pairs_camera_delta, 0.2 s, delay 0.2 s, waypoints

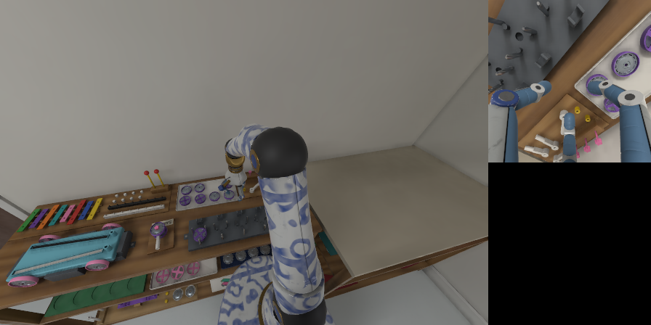R -35 139 755, -1 76 65, -41 -59 69, 59, tips 0 -38 147, 32 19 147, -32 18 146. Base. Camera 1485, 0 -75 -66

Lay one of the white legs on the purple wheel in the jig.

position x=+60 y=-25 z=+58 rotation rx=+0.0 ry=+21.8 rz=+18.8 grip=-1 thumb thumb_x=+0 thumb_y=+2 thumb_z=+0 index index_x=-1 index_y=-1 index_z=+0 middle middle_x=+0 middle_y=+0 middle_z=+0 | base forward=+0 left=-1 turn_left=+0.0
